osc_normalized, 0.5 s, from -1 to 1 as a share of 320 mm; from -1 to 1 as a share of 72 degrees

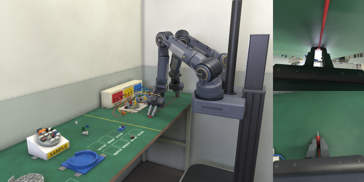R 379 -254 15, 0 -46 -89, -100 0 0, 9. L 377 260 15, -1 77 -64, -100 -1 0, 18. Base. Camera -167 1399 483, 48 -84 -24, -87 -49 -1

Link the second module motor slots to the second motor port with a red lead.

[0.017, 0.019, 0.233, 0.001, 0.000, 0.028, 1.00, 0.011, -0.035, 0.219, -0.018, -0.018, 0.021, 0.99, 0.000, 0.000, 0.000]
